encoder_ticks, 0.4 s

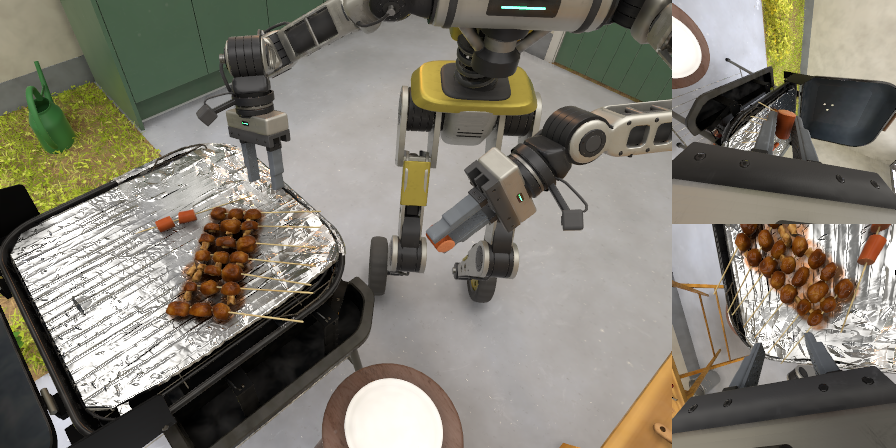R joints -20 52 40 124 69 -99 46, 331 -430 870, 35 9 -93, -56 -78 -29, 56. L joints 86 15 -87 89 -114 36 -73, 531 -146 973, 43 -74 -52, 16 -51 85, 21. Torso joints 340. Camera 928 -257 1450, -65 -5 -76, -8 100 0
1818,2641,2508,3462,2828,920,2574,56,3023,2214,1064,3055,748,2462,1218,21,340

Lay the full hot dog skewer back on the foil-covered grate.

1733,2747,2530,3359,2860,903,2677,56,3009,2203,1075,3062,661,2470,1308,17,339
